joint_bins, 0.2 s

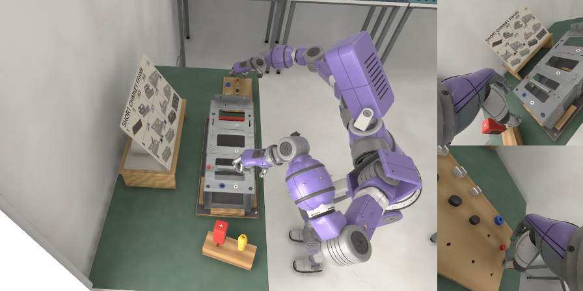R joints 99 76 -99 53 104 -19 -32, 515 -683 21, 7 -37 -92, 100 0 7, 11, tips 18 28 107, 18 65 108, 7 43 74, -10 40 66. L joints 136 59 -79 121 84 -81 47, 479 163 316, 2 0 -100, -96 29 -2, 60, tips 15 -9 124, 24 -84 125, 6 -84 125, -10 -40 66. Torso joints 403. Base. Camera 580 769 1211, 1 -62 -78, -100 -5 3

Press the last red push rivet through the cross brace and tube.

125 127 129 126 131 129 125 28 128 128 128 128 128 128 128 128 128 128 128 128 128 128 128 128 128 128 128 160 128 128 128 128 128 128 128 128 128 128 128 128 128 128 128 128
